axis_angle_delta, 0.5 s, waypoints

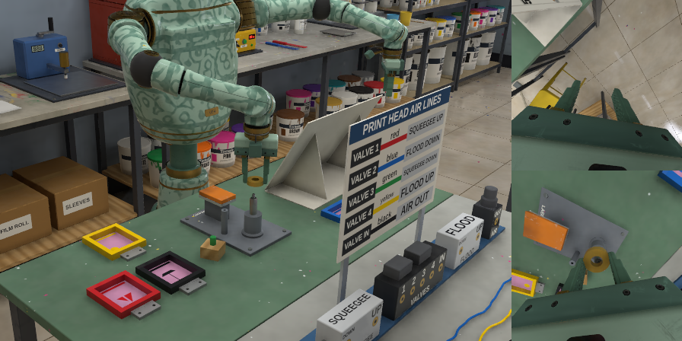R 542 -216 163, 0 1 -100, 78 63 0, 42. L 437 595 230, 0 0 -100, -65 76 0, 59. Base. Camera 1560 -1337 830, -62 68 -39, 73 68 3

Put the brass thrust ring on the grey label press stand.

right position: 2.0 -1.3 -0.8; rotation: -0.59 -0.80 0.13 0.5; gripper: 3.6
left position: 0.0 0.0 0.0
base: 0.0 0.0 0.0
